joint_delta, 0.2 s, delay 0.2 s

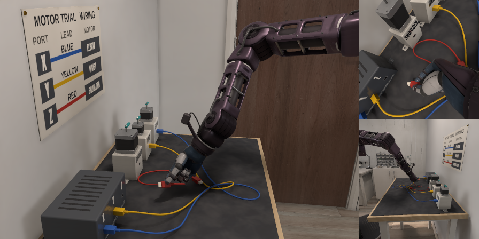R joints 73 77 -119 99 19 -37 -151, 462 -436 55, 83 21 -52, -21 -74 -64, 0, tips 11 29 104, 14 47 105, 6 37 54, -8 34 48, -17 33 45. Torso joints 723. Base. Camera 845 221 497, -51 -79 -34, -84 54 1

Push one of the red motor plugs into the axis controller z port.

R487489477543423365441500t505528487i504474486m500500500r500500500l501500500 B500500500
